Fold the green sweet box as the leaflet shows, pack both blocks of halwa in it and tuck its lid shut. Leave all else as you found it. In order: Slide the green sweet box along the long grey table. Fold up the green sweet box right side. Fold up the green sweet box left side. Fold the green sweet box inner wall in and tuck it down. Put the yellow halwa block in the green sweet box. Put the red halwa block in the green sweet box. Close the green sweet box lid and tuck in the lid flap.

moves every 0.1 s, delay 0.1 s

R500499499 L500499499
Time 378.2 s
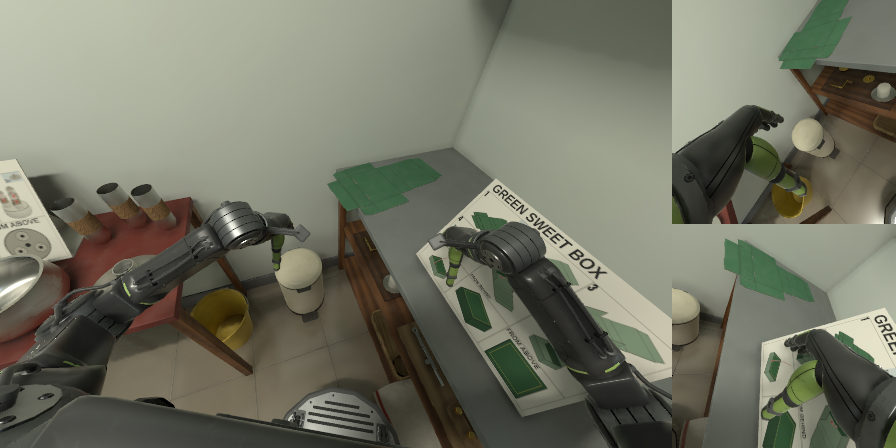C548 R567624331499600499513501599096t515488623i521606624m504606625r487607622l472604602e606609252 L467623341500600500486500401096t515512623i521394624m504394625r487393622l472396602e398601285 E508548

E492500
E472501
E442502
E410503
E382503
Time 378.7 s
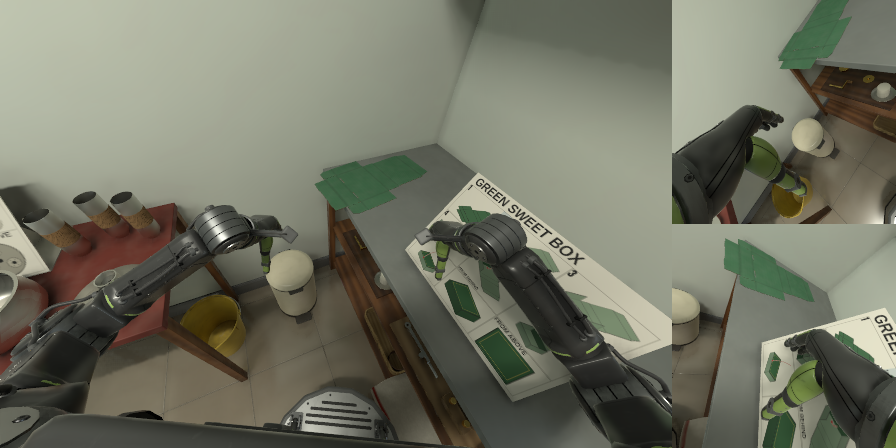C548 R557624337499600499503501600096t515488623i521606624m504606625r487607622l472604602e603609263 L457623337500600499495499400096t515512623i521394624m504394625r487393622l472396602e394601275 E502548

E360504
E347504
E345504
E352504
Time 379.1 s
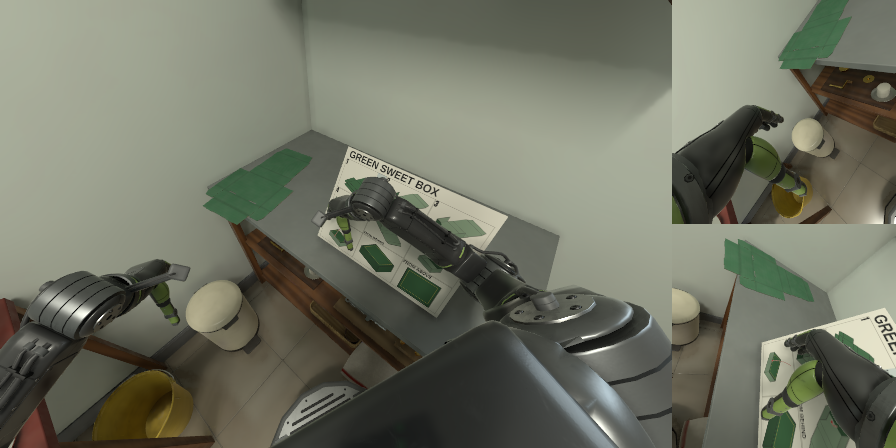C549 R492624352500600499450501587096t515488623i521606624m504606625r487607622l472604602e571609313 L407623299501600500549499413096t515512623i521394624m504394625r487393622l472396602e387600213 E470549

E369503
E394503
E426502
hold
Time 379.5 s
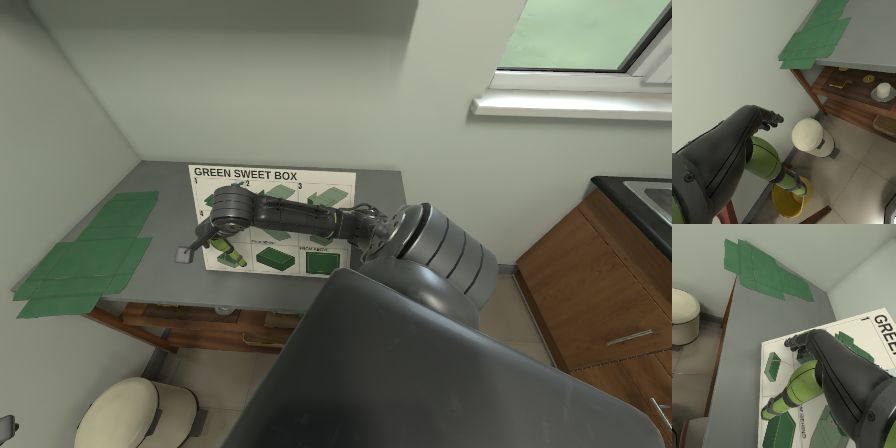C550 R422623324500600499408501540096t515488623i521606624m504606625r487607622l472604602e509609340 L385622231501600500591499459096t515512623i521394624m504394625r487393622l472396602e420600149 E434550

hold
hold
hold
hold
